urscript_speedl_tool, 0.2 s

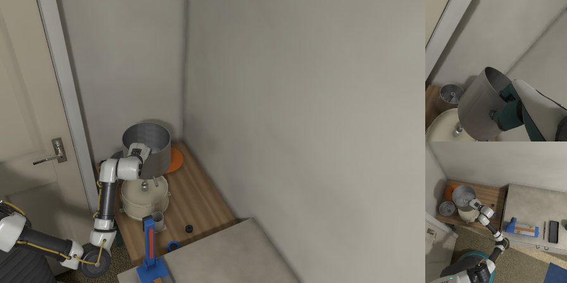R -220 1006 989, 1 90 43, 2 -43 90, 0, tips 15 36 123, 20 50 124, 5 48 123, -13 48 121, -28 57 108. Base. Camera 1390, 5 67 74, 100 -8 0

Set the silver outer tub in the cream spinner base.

speedl(in_tool([0.032, -0.052, 0.022, 0.08, 0.08, -0.23]), a=5)
rq_move(255)
set_thumb([0.000, 0.000, 0.000])
set_index([0.000, 0.000, 0.000])
set_middle([0.000, 0.000, 0.000])
set_ring([0.000, 0.000, 0.000])
set_little([0.000, 0.000, 0.000])
set_base([0.000, 0.000, 0.00])
